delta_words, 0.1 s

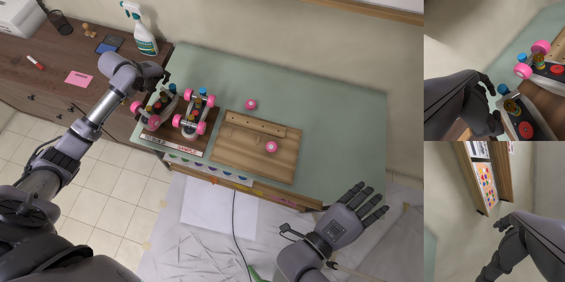R 368 570 44, 82 44 37, 18 -80 57, 96, tips 15 -12 123, 26 105 124, 5 106 125, -16 106 122, -40 102 103. L -208 689 495, 1 100 -1, -61 -1 -79, 17, tips 15 -24 109, 23 -69 109, 5 -43 74, -11 -40 66, -27 -38 59. Base. Head 33 69. Camera 869, 0 93 36, 100 0 0

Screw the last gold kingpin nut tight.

R right 0 tipaway 0t500500500i500500500m500500500r500500500 L right 0 ccw 24 close 1t500500500i500500500m500500500r500500500l500500500 E499500
